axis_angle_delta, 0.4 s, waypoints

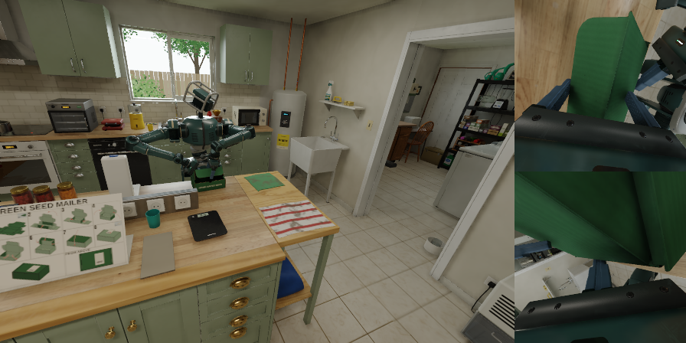R 326 -38 67, 12 80 -59, -10 -58 -81, 0. L 438 -14 120, -16 -22 -96, -98 -5 18, 96. Base. Camera 1798 -252 770, -83 37 -42, 37 92 6

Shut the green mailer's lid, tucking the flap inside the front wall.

right position: 0.5 -0.1 0.0; rotation: -0.10 -0.45 -0.89 1.3
left position: -2.5 -0.1 -1.4; rotation: -0.07 1.00 0.00 3.3; gripper: 9.1
base: 0.1 0.0 0.0
